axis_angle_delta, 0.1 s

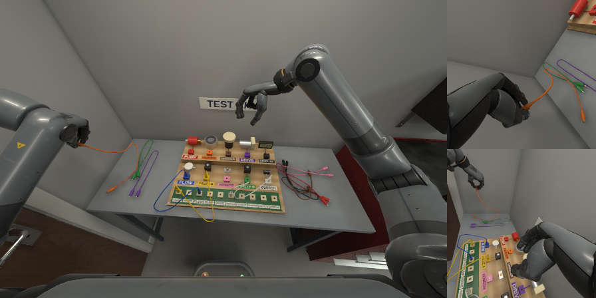R 540 -79 336, -24 25 -94, 70 72 1, 37, tips 17 20 124, 26 73 125, 6 73 125, -13 41 66. L 480 493 281, -4 46 -89, -100 4 7, 7, tips 17 -34 123, 24 -57 125, 6 -56 125, -13 -42 57. Base. Head 0 49. Camera 128 0 643, 66 0 -75, 0 -100 0

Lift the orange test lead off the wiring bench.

right position: 0.0 0.0 0.0; gripper: 3.6; thumb: 0.0 0.0 0.0; index: 0.0 0.0 0.0; middle: 0.0 0.0 0.0; ring: 0.0 0.0 0.0
left position: 0.0 -0.5 4.2; rotation: 0.38 0.11 -0.92 9.2; gripper: 0.0; thumb: 0.1 -1.4 -0.5; index: 0.0 0.6 -0.2; middle: 0.0 0.8 -0.3; ring: 0.0 0.1 0.0
base: 0.0 0.0 0.0
